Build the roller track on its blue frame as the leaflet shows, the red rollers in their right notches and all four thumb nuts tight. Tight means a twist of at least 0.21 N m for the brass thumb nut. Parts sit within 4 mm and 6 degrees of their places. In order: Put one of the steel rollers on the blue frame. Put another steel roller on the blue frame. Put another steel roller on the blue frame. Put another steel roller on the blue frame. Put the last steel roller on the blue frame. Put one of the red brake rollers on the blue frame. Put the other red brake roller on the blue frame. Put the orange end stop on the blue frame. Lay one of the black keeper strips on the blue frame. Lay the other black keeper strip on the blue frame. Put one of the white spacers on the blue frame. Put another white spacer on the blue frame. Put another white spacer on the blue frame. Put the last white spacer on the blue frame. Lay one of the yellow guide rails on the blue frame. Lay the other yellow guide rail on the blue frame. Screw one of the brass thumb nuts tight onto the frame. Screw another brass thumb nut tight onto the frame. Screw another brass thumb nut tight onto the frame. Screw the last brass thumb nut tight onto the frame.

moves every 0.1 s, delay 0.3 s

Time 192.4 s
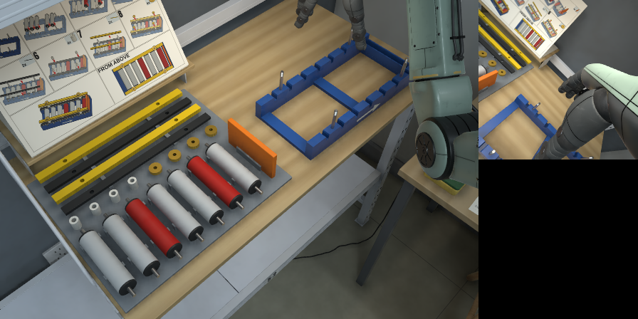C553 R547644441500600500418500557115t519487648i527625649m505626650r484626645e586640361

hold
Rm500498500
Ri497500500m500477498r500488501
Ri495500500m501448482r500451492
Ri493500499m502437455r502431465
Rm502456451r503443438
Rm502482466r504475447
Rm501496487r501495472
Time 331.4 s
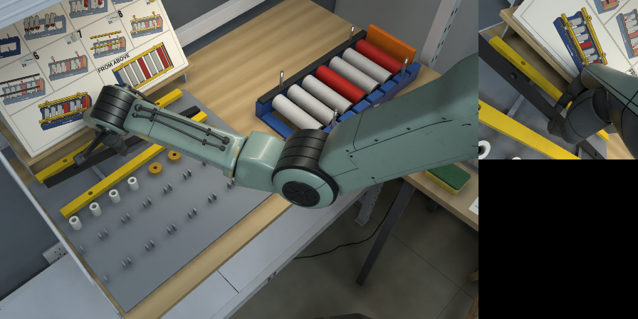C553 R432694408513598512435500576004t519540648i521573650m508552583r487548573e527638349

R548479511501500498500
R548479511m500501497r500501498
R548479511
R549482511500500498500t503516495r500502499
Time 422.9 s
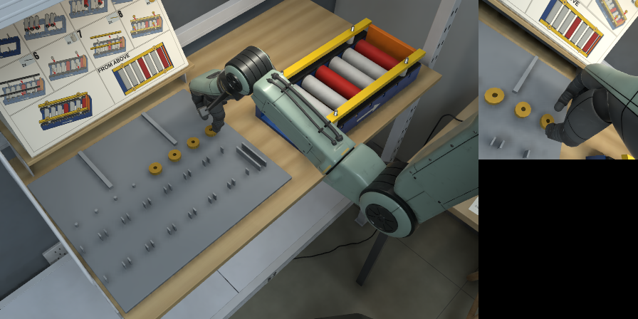C553 R482696427500600500441500581015t519532649i521580650m508553590r486548580e565656346

R500510500
R500505500
hold
hold
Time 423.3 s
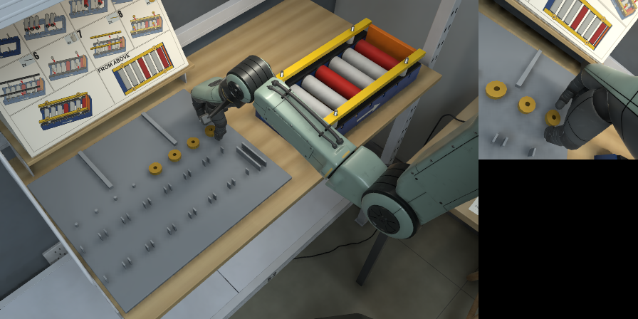C553 R483702427500600499441500581023t519527649i520585650m508553590r486548580e565656346

hold
Rt500506500i500497500
Rt500507500i500495500
Rt500507500
Rt500505500i500495500
Rt500500499i501495500
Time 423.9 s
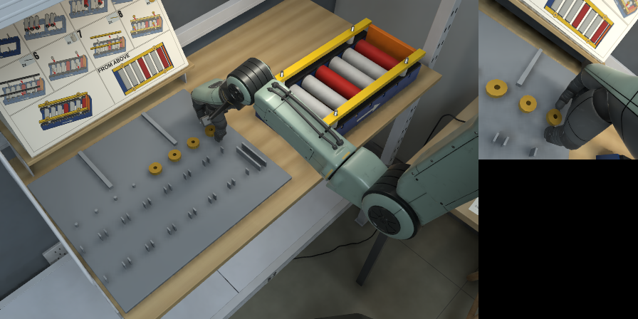C553 R483703427500600500441500581022t519528649i520584650m508553590r486548580e566656346

Rt500501500i500499500
Rt500505499i500496499m500500499r500500499
Rt501510498i501493498m500500496r500500496
Rt501512497i501491497
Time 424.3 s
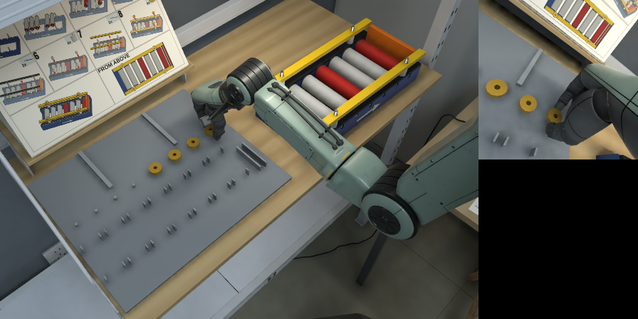C553 R483703427500600500441500581013t519534649i520580650m508553590r486548580e566656346

Rt501510497m500500496r500500496
R500495500t501511498i501490498m500500496r500500497
R500487500500499500500r500500497
R502478502500495500500m500500496r500501497
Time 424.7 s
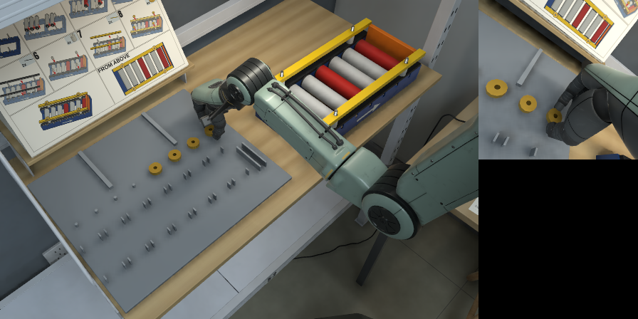C553 R483703427500600500441500581011t519535649i521579650m508553586r486548576e566656346

R506471504500489500500t502507498i501493498m500500496r500501497
R512470508500485500500t502506498i501494498r500501497
R518472512500483500500t502507498i501493498m500500497
R522475514500482500500t501509498i501492498m500501497r500501498
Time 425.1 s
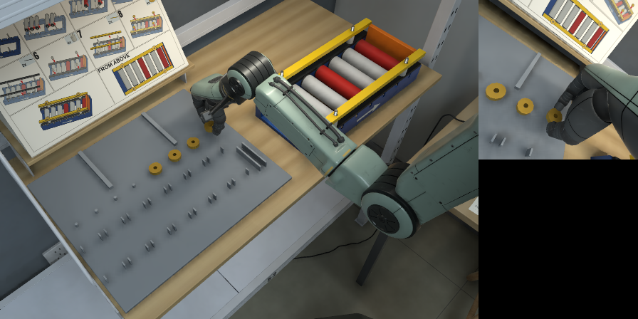C553 R483697427500600500439500579011t519536649i520579650m508553582r486549572e565656346

R524477515499483500500t501510498i501491498
R525479516499483500500t501511497i501490498r500501498
R526482516499483500500m500500499r500501499
R528486517499483500500r500501499
